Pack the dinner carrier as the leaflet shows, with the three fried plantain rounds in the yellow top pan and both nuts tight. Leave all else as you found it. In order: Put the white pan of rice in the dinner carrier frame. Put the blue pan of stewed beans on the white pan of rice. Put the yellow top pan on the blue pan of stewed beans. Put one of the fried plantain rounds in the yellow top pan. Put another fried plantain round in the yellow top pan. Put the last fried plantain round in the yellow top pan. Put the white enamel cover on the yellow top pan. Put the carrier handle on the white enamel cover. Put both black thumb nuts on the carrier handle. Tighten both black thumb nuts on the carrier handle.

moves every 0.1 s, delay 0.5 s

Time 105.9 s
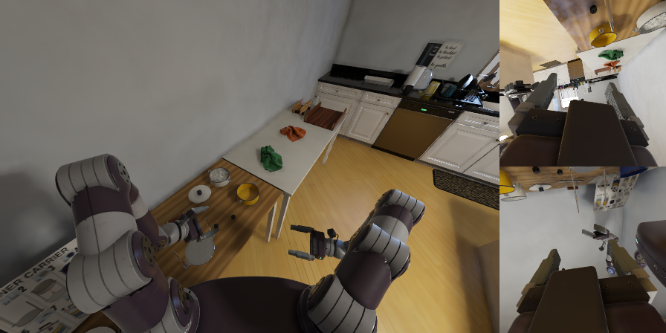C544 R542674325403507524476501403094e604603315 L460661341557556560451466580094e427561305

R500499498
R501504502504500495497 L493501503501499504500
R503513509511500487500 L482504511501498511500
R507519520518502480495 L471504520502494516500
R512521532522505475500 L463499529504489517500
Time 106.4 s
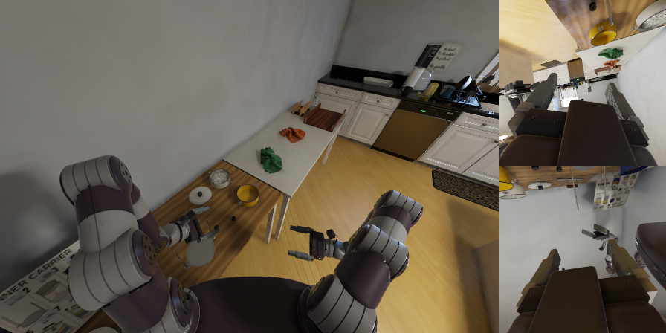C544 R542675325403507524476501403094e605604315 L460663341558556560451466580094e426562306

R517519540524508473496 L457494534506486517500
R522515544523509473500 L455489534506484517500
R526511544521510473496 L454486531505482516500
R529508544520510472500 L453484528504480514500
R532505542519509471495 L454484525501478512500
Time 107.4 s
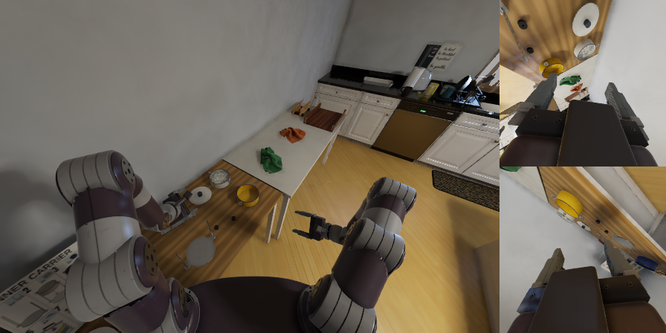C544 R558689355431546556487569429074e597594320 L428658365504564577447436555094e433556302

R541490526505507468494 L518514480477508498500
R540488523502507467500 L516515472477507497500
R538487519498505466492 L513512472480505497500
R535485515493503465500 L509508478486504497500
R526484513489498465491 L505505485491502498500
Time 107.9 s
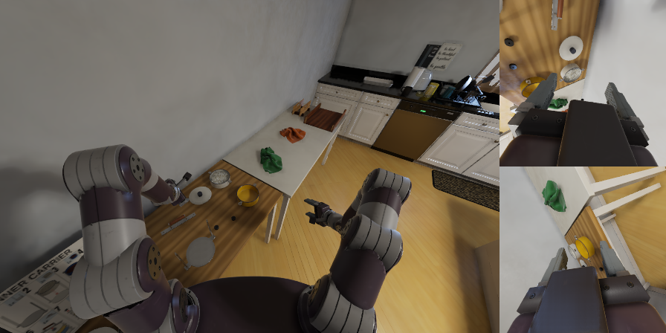C544 R578688375470557576521582447065e591587322 L419655371482578560441443556094e439551301

R512485510484491467500
R498488508481484471493
R485492505480477476500
R476497500479473481495
R472501495478471485500
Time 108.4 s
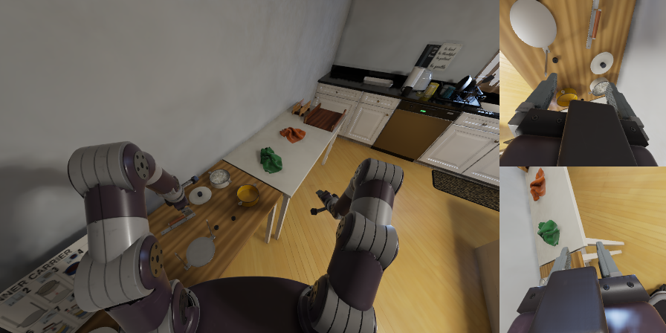C544 R598682386513564576561555443042e582580324 L426661360491594532446468578094e441550302

R474503490480473489496
R480504487483478494500
R484504485485483497500
R487504484486486498500
R487504484487488499500
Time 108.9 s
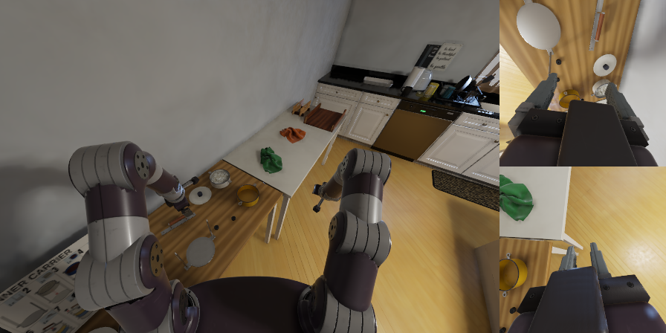C544 R593678389520579558594501465030e571572325 L427662359492595530446470578094e442550303

R488504485489491501500
R493502489493495501500
hold
R500499498
R500499499
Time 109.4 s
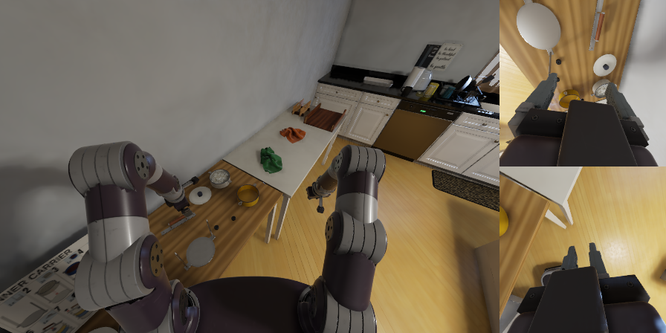C544 R583681382512592538599486502026e566569325 L427662359492595531446470578094e441550303

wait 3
R499499498 L499498498
hold
L500499498
hold
hold
B501500501
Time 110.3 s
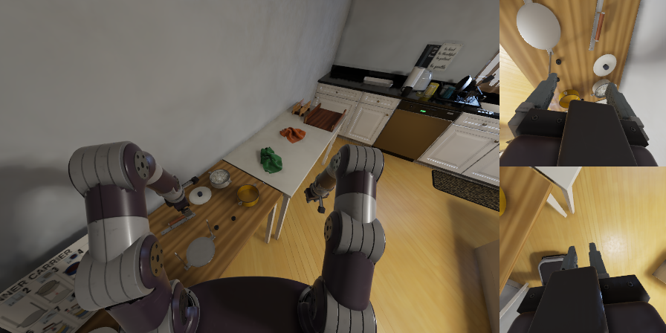C544 R581682379509595531599488510026e565569325 L427662359492595531446470578094e442550303

B503499507
R500499499 B507498517
B512496528
B517495538
B521494547
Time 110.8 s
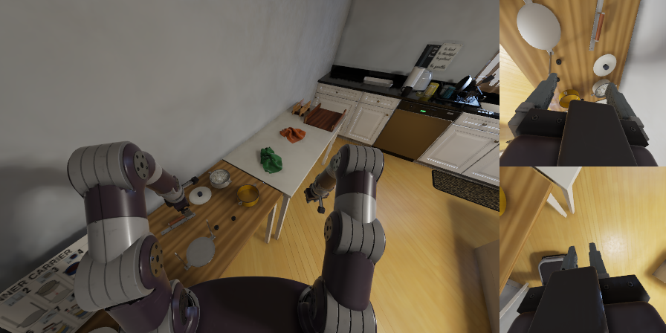C544 R581682379509595531599488510026e565568325 L427662359492595531446470578094e442550302

B525494555
B528493562
B531493569
B533492574
B535492578
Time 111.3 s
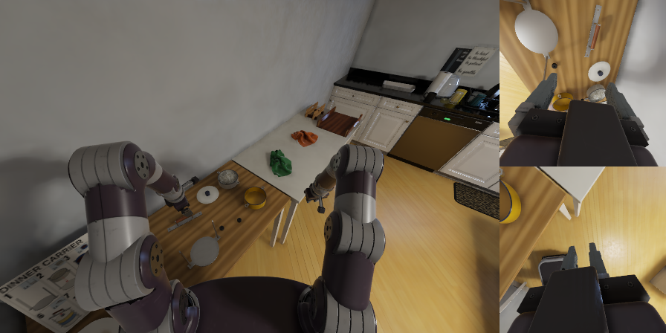C543 R581682379509595531599488510026e566569323 L426661359492595531446470578094e442550303

B536491580
B537491580
B537492580
B535492579
B534492576
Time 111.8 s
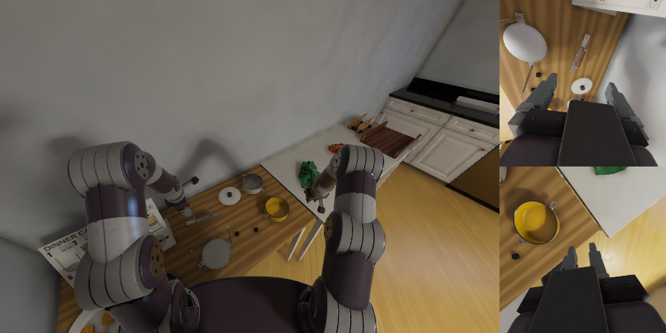C544 R581682379509595531599488510026e567569321 L426662359492595531446470578094e442550303

B532492572
B529493565
B526494559
B523494551
B519495542
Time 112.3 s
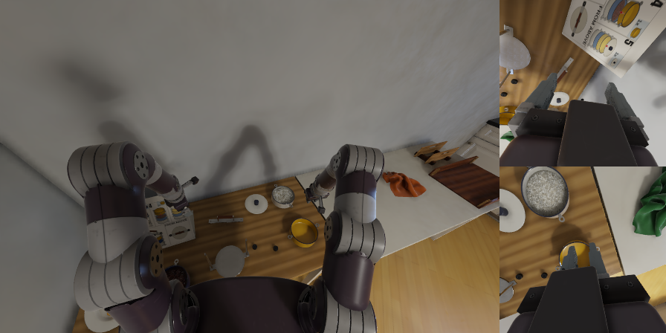C544 R581682378509595530599488510026e567568321 L426662359492595530446470578094e442550302

B515496532
R500498498 B510497522
B505498512
hold
hold
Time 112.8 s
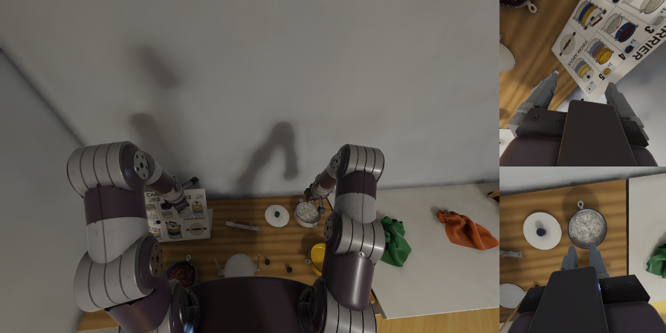C544 R581682378509595531599488510026e566568322 L427662358492595531446470578094e442550301

hold
hold
hold
R500510498498500501500
R500522496495500502500
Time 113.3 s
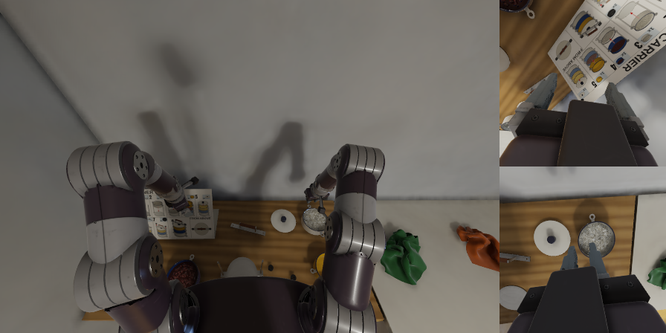C544 R581682378509595531599488510026e565568324 L427662358492595531446470578094e442550302

R500535494491500503500
R500544494487500504500
R500547493485500504500
R500544493485500504500
R500534495489500503500
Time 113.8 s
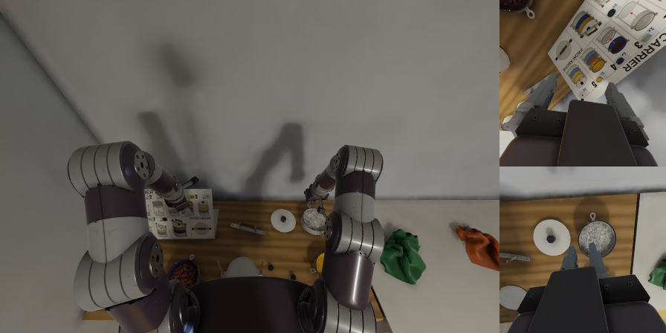C544 R581685378508596528599489510026e566570325 L427662359492595530446470578094e442550302

R499523496494500502500
R499511497
R500503498499500500500
R500499499
hold
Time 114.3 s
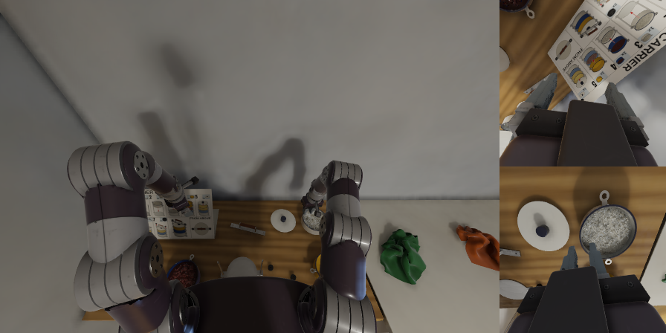C544 R581708375501600504599499511026e569591335 L426662359492595531446470578094e441550302

hold
hold
hold
R498507496501500500496
R497515494501500500495
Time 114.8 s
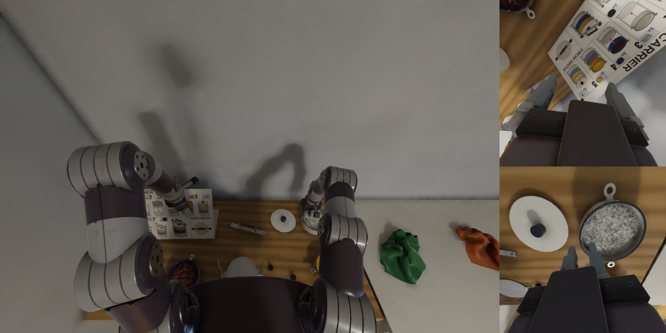C544 R581713375500600499599500512026e570598337 L427662359492595531446470578094e442550302

R497521494500499500500
R497522496
R498521497
R499518498500500500495
R500513499
R500509499
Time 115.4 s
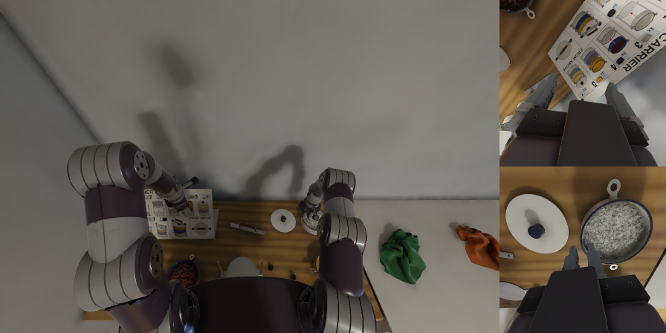C544 R580717374500600500599500512021e569600337 L427662359492595531446470578094e442550302

R500504499
hold
hold
R500499499501500500485
hold
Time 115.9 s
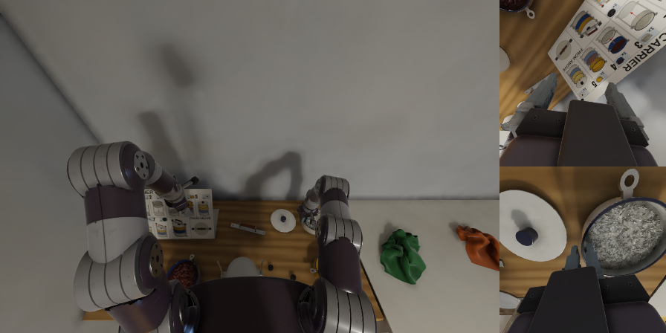C544 R579727373499600499599501512016e569610338 L427662359492595531446470578094e441550302

hold
R500499500500500500500
hold
hold
hold
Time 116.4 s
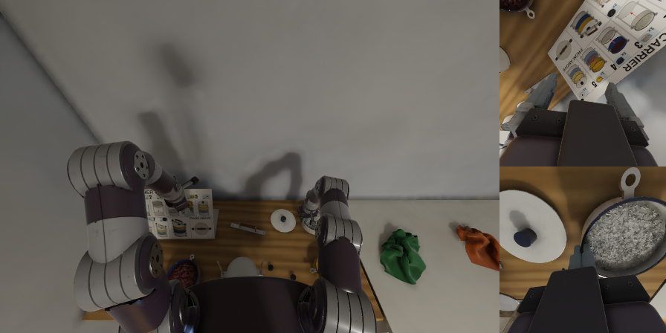C544 R580728373500600500599500512005e570611338 L427662359492595531446470578094e442550302

hold
R497492498500498500500
R494484497500497500500
R487476496500493500500
R478469493500488499500
R471468491501484498500
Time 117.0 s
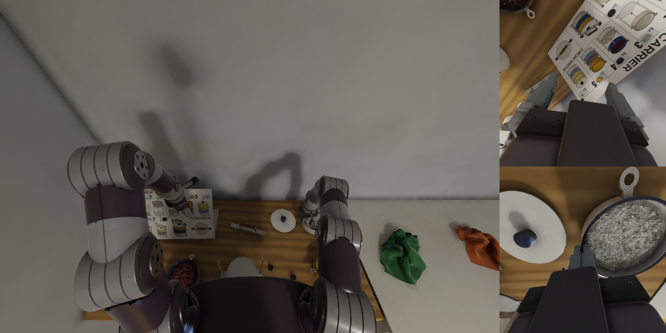C544 R580728373500600500599500512005e569611338 L427662359492595531446470578094e442550302

R467470490500481499500
R467472490499480499500
R468473491500480499500
R468474491500480499500
R468474490500480500500
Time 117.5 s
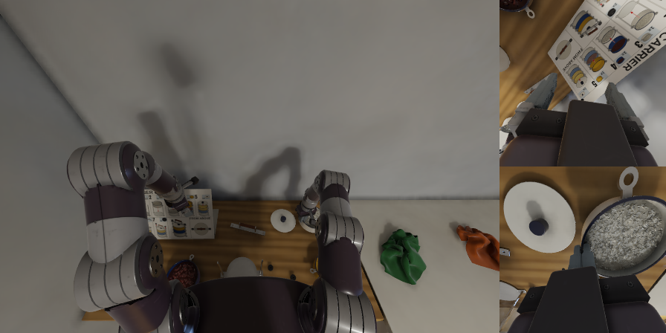C544 R574720371499600500597501522005e566602337 L426662358491595530446470578094e441550302

R468474490501480500500
R468474491501481499500
R469474491501481499500
R469475491501480499500
R470475491501480499500
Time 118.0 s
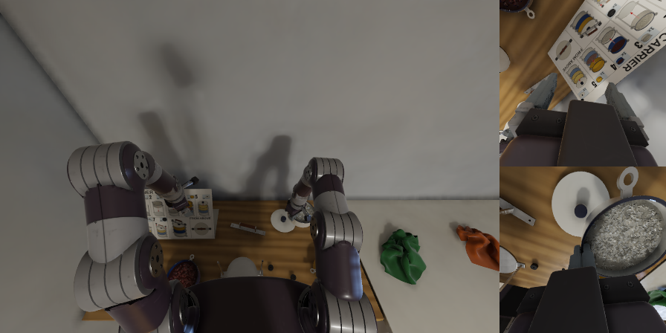C544 R556707367499600499583501556005e554587335 L426662359492595530446470578094e441550302

R470475491501480500500
R470475492501480500500
R470475491501480499500
R470475492501480499500
R470475492501481500500
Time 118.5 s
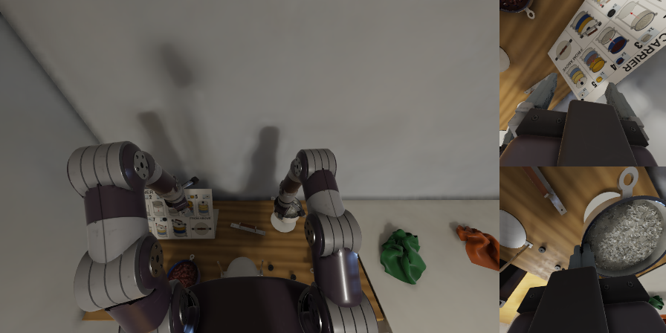C544 R539694362499600500557501582005e542575330 L427662359492595530446470578094e442550302

R470475492501483500500
R472476493502485500500
R478481494502489500500
R485486496502494501500
R493492498501497501500
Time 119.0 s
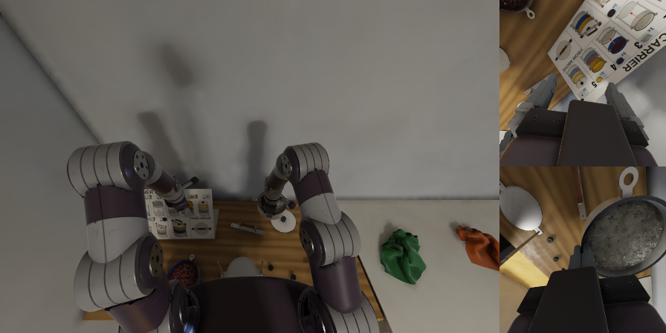C544 R523682357500600499523501597005e532565322 L427662359492595530446470578094e442550302

hold
hold
R501497500503500500500
hold
R500496499
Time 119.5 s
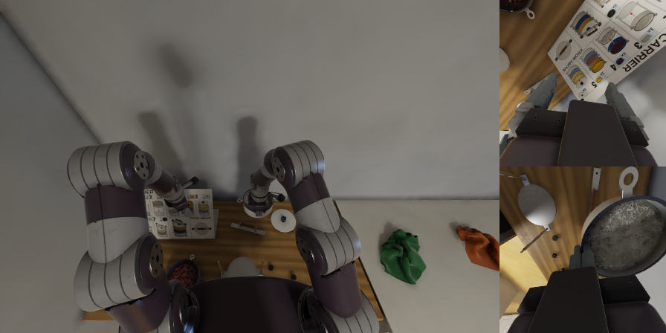C544 R510673354500600499499501600005e526560316 L427662359492595530446470578094e442550302

hold
hold
hold
R501497500
R501497500
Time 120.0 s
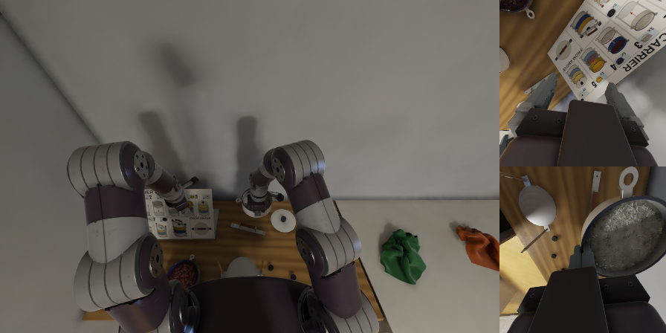C544 R509672354500600499498501600005e525559315 L427662359492595530446470578094e442550302

hold
R501497499502500500500
hold
B497501500
B488504500
B475508500
R499496495 B462512500
B452515500
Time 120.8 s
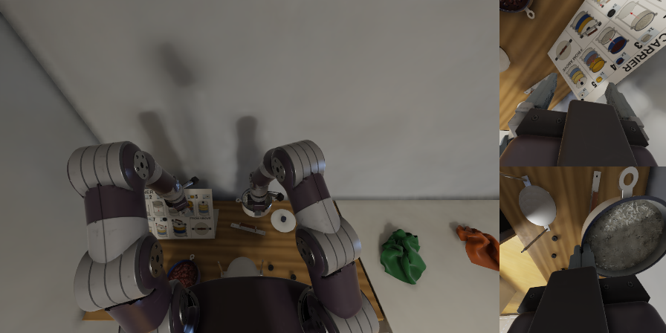C544 R509672354500600499498501600005e525559315 L427662359492595531446470578094e442550302

B445517499
B442519499
B442519499
B445518499
B451515500
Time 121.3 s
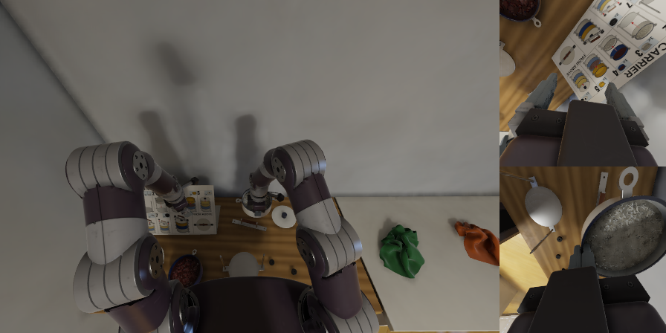C544 R509673352500600499498501600005e525558311 L426662357491595530446470579094e441550298

B460512500
B472509500
B485505500
hold
hold
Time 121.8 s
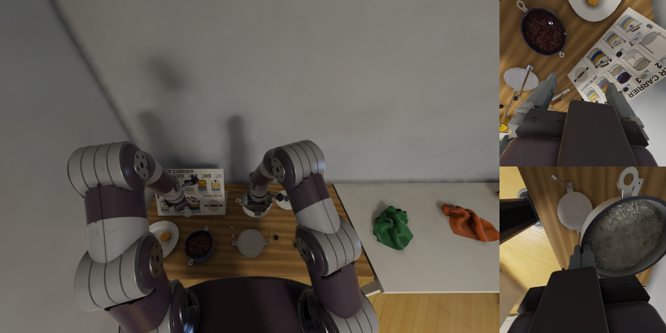C543 R510672354500600499498501600005e526559316 L427662359492595531446470578094e442550303

hold
hold
hold
hold
hold
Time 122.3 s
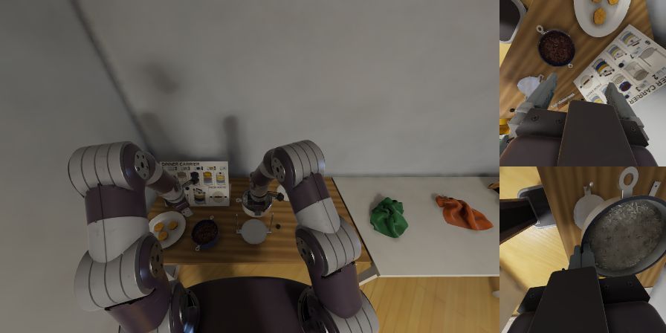C543 R510672355500600500498500600005e526559317 L427661360492595531446470578094e443550304

hold
hold
R501498499
hold
hold
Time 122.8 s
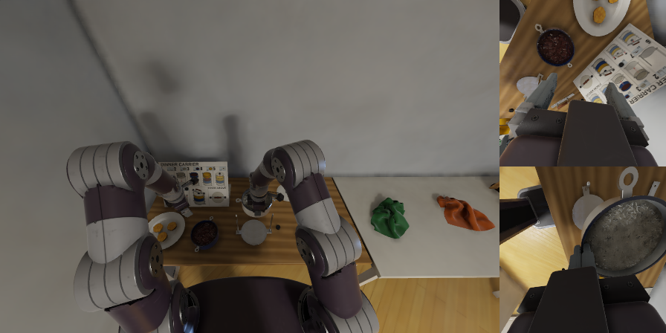C544 R509672354500600500498500600005e525559315 L427661359492595531446470578094e442550302

hold
hold
R501497500
R499499496
R495504489502501500500
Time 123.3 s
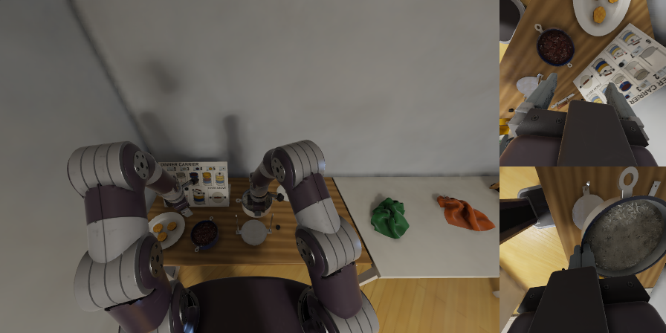C544 R509672354500600500498500600005e525559315 L427662359492595530446470578094e442550302

R493508482
R495510478
R498512479
R500515483
R501517490
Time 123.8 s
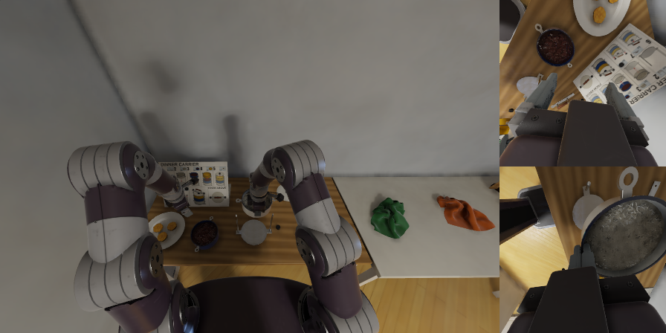C544 R509673353500600500498500600005e525559315 L427662359492595530446470578094e442550302

R501517495
R501515498
R501512499
R501511499
R501511499
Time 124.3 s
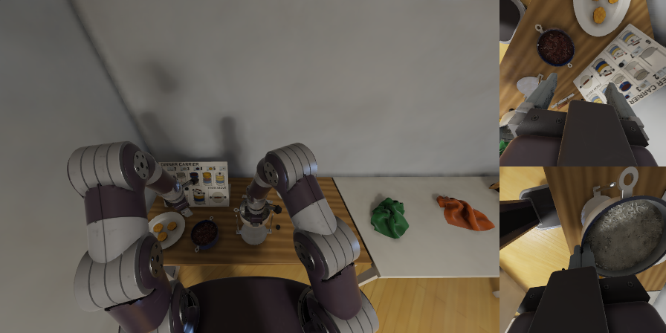C544 R507680344500600500499500600005e521561315 L427662359492595531446470578094e442550302

R501514499501500500500
R501520499
R502527499
R501531499
R501533499
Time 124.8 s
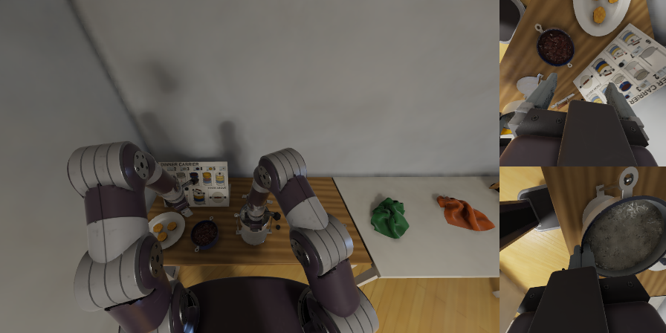C544 R507690343500600500499500600005e519568318 L427662359492595531446470578094e442550302

R501534500
R501533500
R501531500
R501527500
R501519500
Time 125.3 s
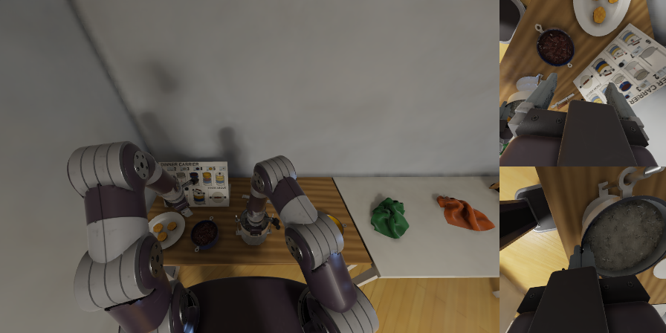C544 R507703343500600499499501600005e516579324 L427662359492595531446470578094e442550302

R501513500
R501509499
R502506499
hold
hold
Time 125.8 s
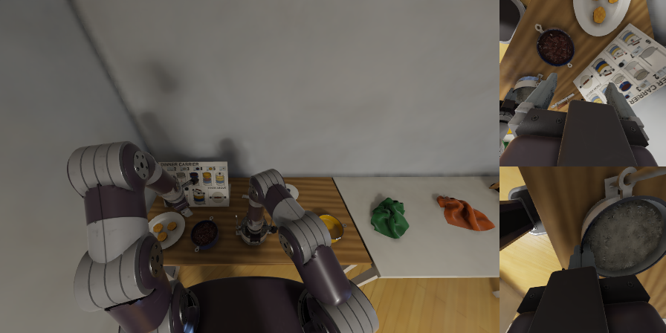C544 R506722343500600499499501600005e513596329 L427662359492595531446470578094e442550302

hold
R501502499498500500515
hold
hold
hold
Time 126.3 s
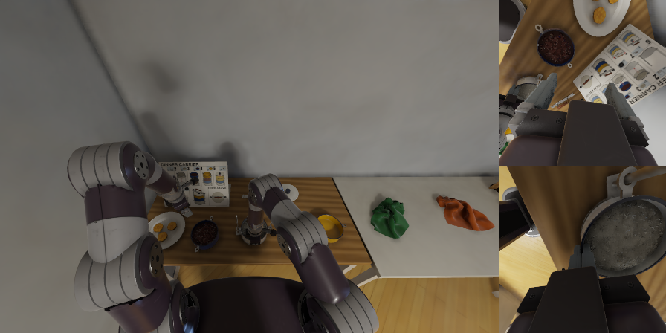C543 R507727344500600501499499600005e513601331 L427662359492595531446470578094e442550303

hold
hold
R501489499 L505498498499503500500
R502476499500501500500 L509499497498508501491
R507463500502502501500 L514508496497517504500
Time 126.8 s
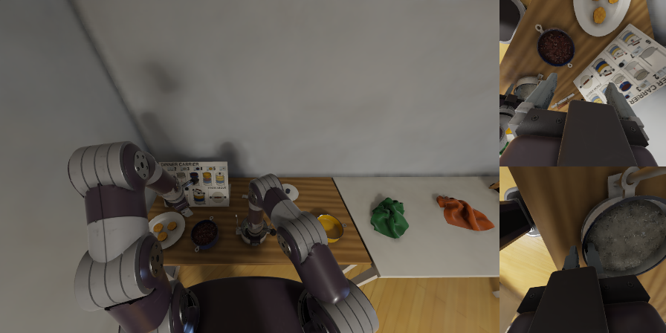C543 R506727344500600500499500600020e513601331 L427662359492595531446470578094e442550303

R514456501505504502500 L518519494496526506487
R524454506509508504500 L519525495495532506500
R535457509513511505500 L518527495494536507484
R543461511515514505500 L517528495493538507500
R547464511515515504500 L518528494493538506485
